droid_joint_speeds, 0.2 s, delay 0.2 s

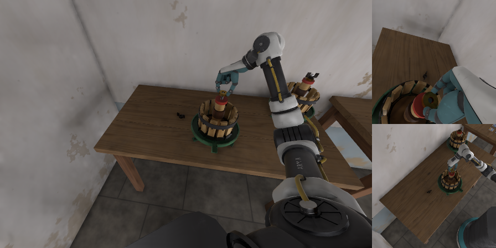R joints 45 54 95 78 -102 -8, 497 -427 289, -9 15 -99, 90 44 -1, 18, tips 16 23 125, 15 67 125, 6 45 63, -10 43 56, -22 42 51. Torso joints 311. Base. Head -26 43. Camera 95 -42 632, 61 -32 -72, -44 -90 2

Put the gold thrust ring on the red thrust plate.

[-0.14, 0.03, 0.02, 0.01, 0.12, -0.03, 0.97, 0.000, 0.000, 0.000, 0.000, 0.000, 0.000, 0.000, 0.000, 0.000, 0.000, 0.000, 0.000, 0.000, 0.000, 0.000, 0.000, 0.000, 0.000, 0.00, 0.00, 0.00]
